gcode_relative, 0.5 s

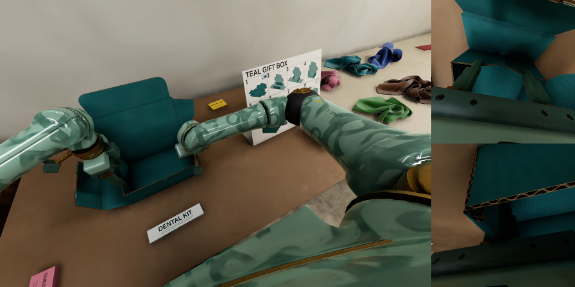R 513 -90 28, 44 1 -90, -3 100 0, 9. L 496 158 88, -1 -1 -100, 100 4 -1, 75. Base. Head -25 52. Camera 157 -32 526, 56 -26 -79, -42 -91 0

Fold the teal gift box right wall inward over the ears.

T1 G91 G1 X0.2 Y-0.7 Z-8.5 A0.0 B0.0 C0.1 S8.4
